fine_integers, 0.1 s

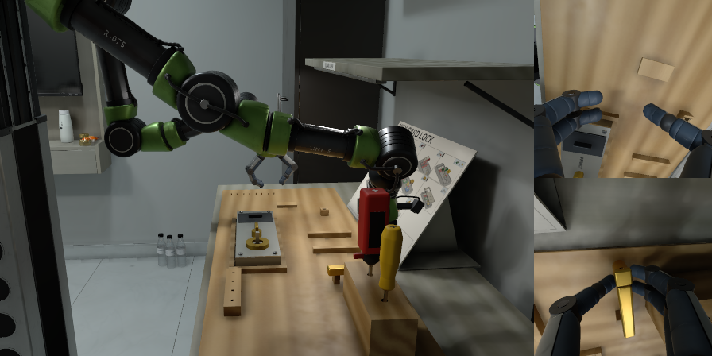R 710 -243 55, 1 -17 -98, 7 -98 17, 15, tips 0 -16 144, 12 16 146, -12 16 146. L 518 186 93, 0 0 -100, 99 16 0, 46, tips 0 32 129, 12 -31 131, -12 -31 131. Base. Camera 439 -1056 465, 5 96 -27, 100 -5 0
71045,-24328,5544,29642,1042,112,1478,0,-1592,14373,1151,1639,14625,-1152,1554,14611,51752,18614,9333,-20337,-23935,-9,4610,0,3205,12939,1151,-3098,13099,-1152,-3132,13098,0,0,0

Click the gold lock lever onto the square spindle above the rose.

70919,-24270,7109,29638,1042,106,0,0,1686,12398,1152,-1239,13157,-1151,-1241,13211,51760,18608,9325,-20337,-23934,-6,4630,0,3142,12968,1151,-3115,13095,-1151,-3125,13094,3,5,5
